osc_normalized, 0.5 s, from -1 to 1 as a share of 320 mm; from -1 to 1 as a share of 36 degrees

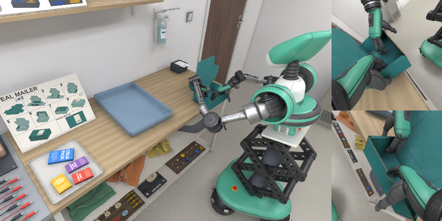R 445 -39 801, -9 -6 -99, 86 49 -11, 96, tips 15 -12 123, 21 106 124, 4 113 123, -13 107 121, -28 103 103. L 522 102 817, 0 3 -100, 7 100 3, 19, tips 17 -37 122, 20 -71 125, 4 -71 125, -12 -69 121, -28 -66 109. Base. Camera -105 1180 1643, 53 -59 -61, -72 -70 5

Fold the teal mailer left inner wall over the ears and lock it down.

[-0.003, -0.001, -0.001, -0.005, 0.001, -0.008, -0.90, 0.000, 0.000, 0.000, 0.000, 0.000, 0.000, -0.001, -0.023, 0.004, 0.000, 0.000, 0.000, 0.000, 0.000, 0.000, 0.000, 0.013, 0.001, 0.039, -0.006, -0.087, 0.93, -0.002, -0.013, -0.007, 0.001, 0.017, -0.007, 0.002, 0.004, -0.001, 0.001, 0.004, -0.001, 0.000, 0.000, 0.000, 0.000, 0.000, 0.000]
